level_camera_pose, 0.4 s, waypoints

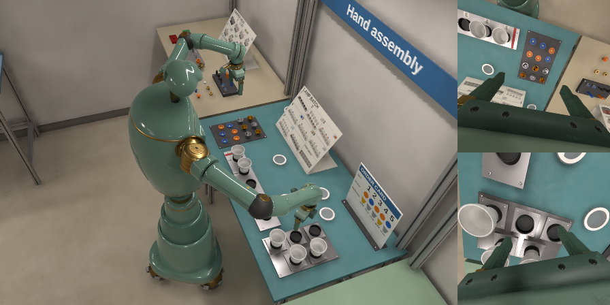R 352 1418 902, -1 100 1, 65 0 76, 90. L 54 1175 1562, 1 100 0, -39 0 92, 110. Base. Camera 1547, 1 73 68, 100 -2 0
R588855476499600501565500576090 L514794641501600500461500592110 B500500500

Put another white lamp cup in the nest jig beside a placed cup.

R604856450499600500565500576090
